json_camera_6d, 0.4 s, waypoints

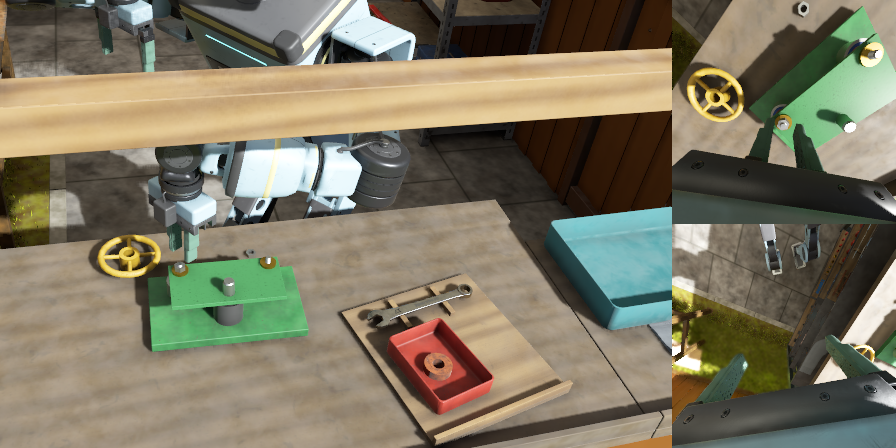R -403 -321 1481, -9 77 63, 78 45 -44, 110. L -254 40 1272, -11 78 62, 75 47 -46, 27. Base. Camera 1848, 10 -77 -63
{"right": {"position": [-0.403, -0.321, 1.481], "rotation": [0.624, -0.450, 0.639, 0.776, 0.452, -0.439], "gripper": 0.110}, "left": {"position": [-0.254, 0.040, 1.272], "rotation": [0.653, -0.417, 0.632, 0.750, 0.474, -0.461], "gripper": 0.027}, "base": [0.000, 0.000, 0.000]}

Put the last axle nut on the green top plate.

{"right": {"position": [-0.402, -0.321, 1.481], "rotation": [0.624, -0.450, 0.639, 0.776, 0.453, -0.439], "gripper": 0.110}, "left": {"position": [-0.223, 0.026, 1.313], "rotation": [-0.034, -0.632, 0.775, 0.994, 0.059, 0.092], "gripper": 0.027}, "base": [0.000, 0.000, 0.000]}
